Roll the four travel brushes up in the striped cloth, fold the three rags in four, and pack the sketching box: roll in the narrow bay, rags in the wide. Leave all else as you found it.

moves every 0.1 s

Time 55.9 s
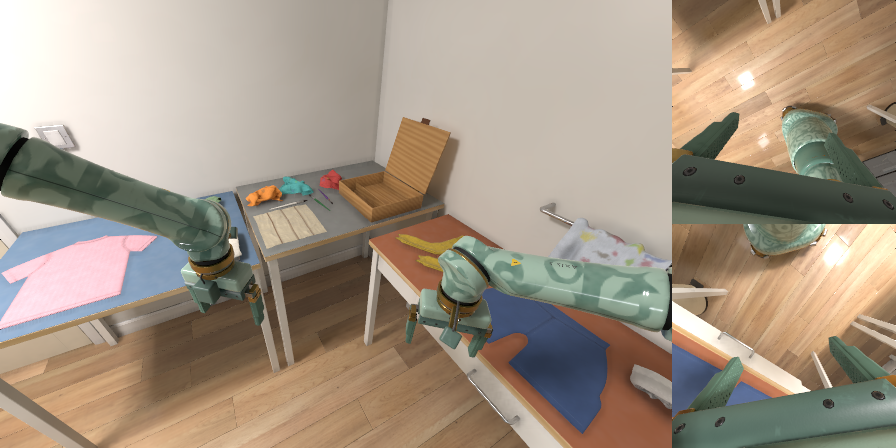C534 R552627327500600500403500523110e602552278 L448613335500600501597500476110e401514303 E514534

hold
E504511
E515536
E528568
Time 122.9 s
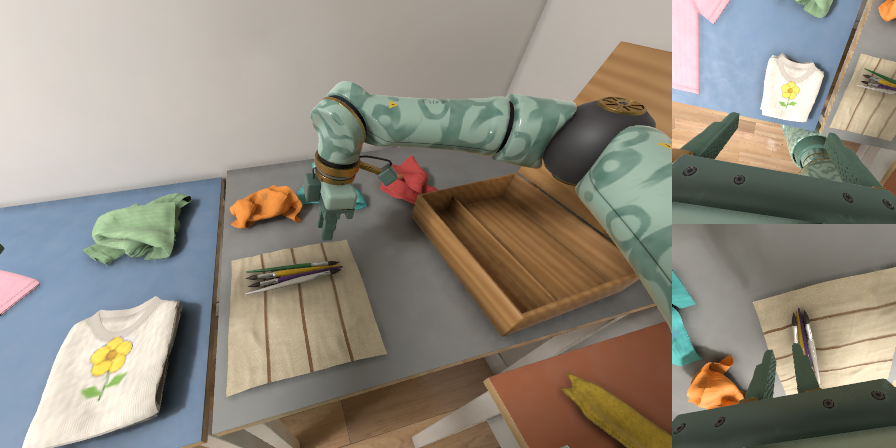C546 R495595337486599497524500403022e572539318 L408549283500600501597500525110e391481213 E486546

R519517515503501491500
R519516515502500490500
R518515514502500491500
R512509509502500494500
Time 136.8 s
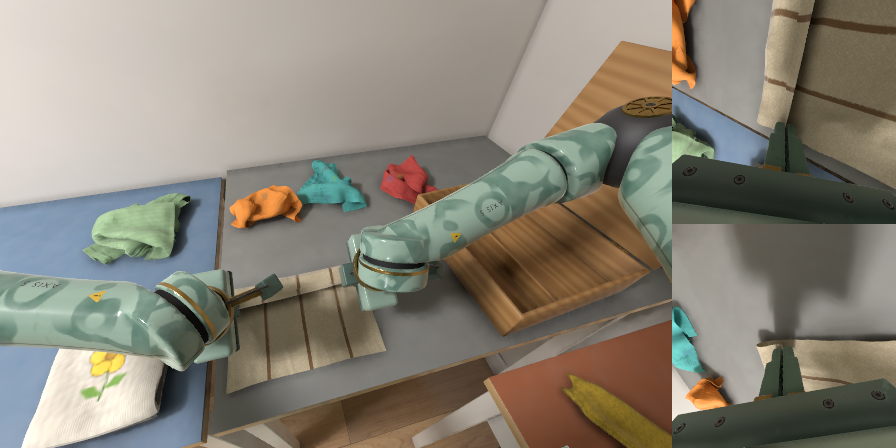C546 R510611320489590541521543412002e582538316 L455611305488587547520549415002e391547270 E486546

hold
hold
L500499499500500500500
R500500500500500500510 L500499500500500500510
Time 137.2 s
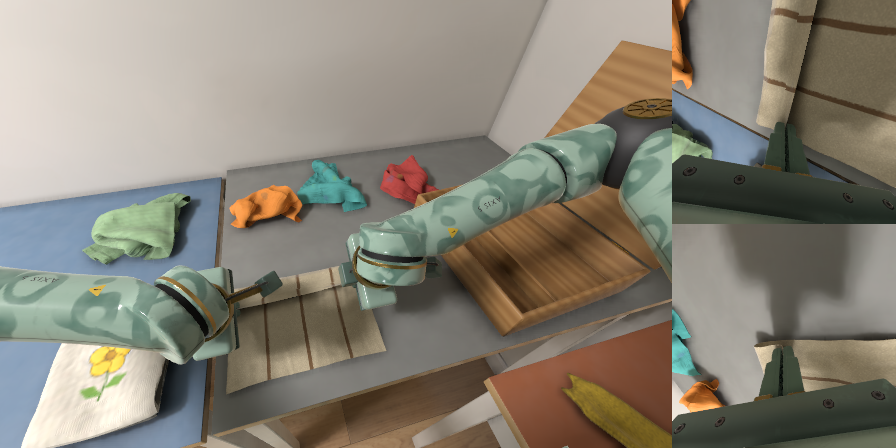C546 R510611320489591539521541411002e582538316 L455611305489588546520547414002e391547270 E486546

R500499500500500500508 L500499500500500500508
R500498499500500500506 L500498499500500500512
hold
R501498499 L500497499500500500506
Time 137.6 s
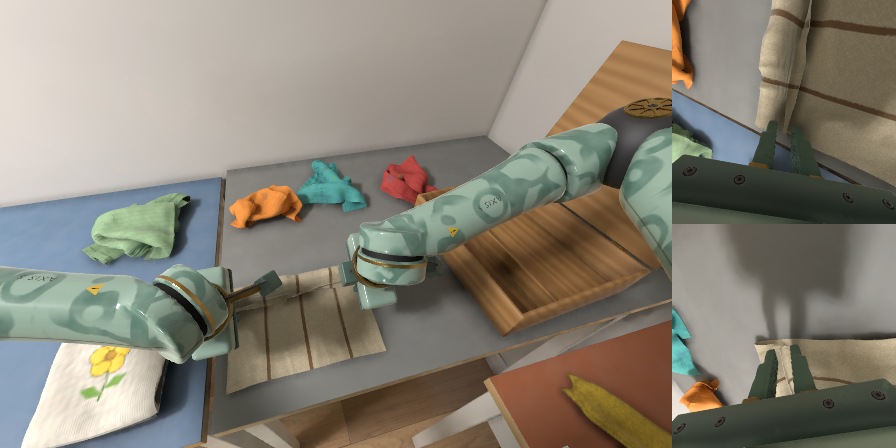C546 R510611320489591539521541411018e582538316 L455611305489588546520547414018e391546270 E486546

R502495497498500499500 L501495497497500499500
R502490495495500498504 L501491494494500499500
R502488494493500498500 L501488493493500498500
R503488493492500498500 L501487493493500498504
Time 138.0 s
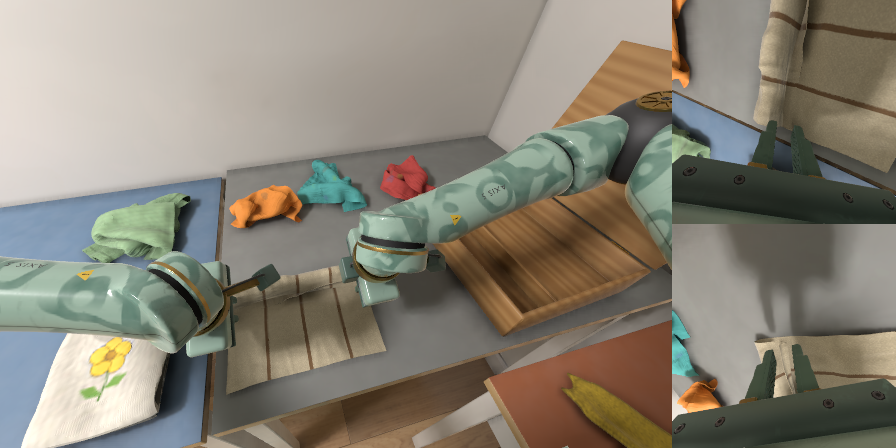C546 R510607318491594534522535409022e583536315 L455607304490591540521541411020e391543270 E486546

R503488493492500498500 L501488492492500498500
R502489493492500498500 L501489492492500498500
R502492495 L501492495
R501496498498500499503 L501496498498500500500
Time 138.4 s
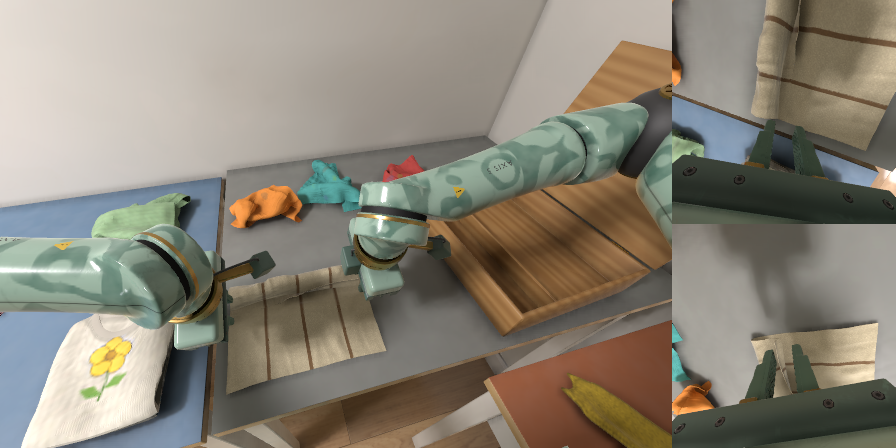C546 R511603315493597524523525406022e585534315 L455603301493595531522532408024e390539269 E486546

L501499499499500500500
R500500500500500500500 L500500500
hold
hold
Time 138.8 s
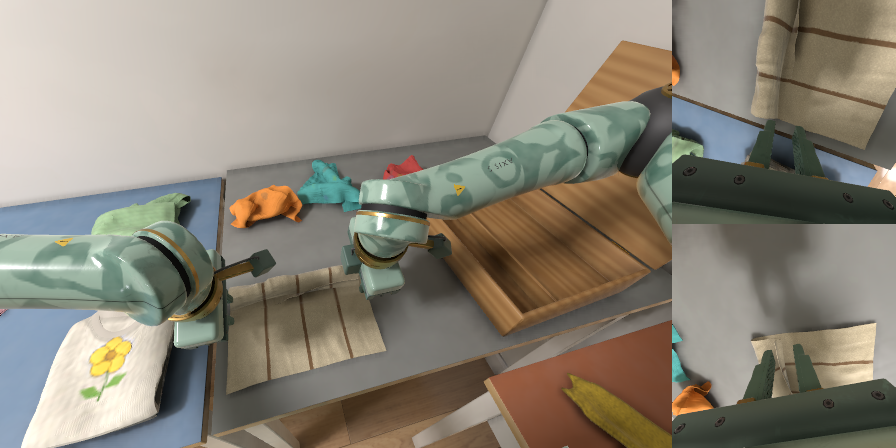C546 R511603315494597524523524406025e585534315 L455603301493595530522531407024e390539269 E486546

hold
R504500481497500499500e499498500 L505500482496500499500
R507501463493500498500e500499501 L509501465492500498500
R508502457492500498500e498503501 L511502460490500497500
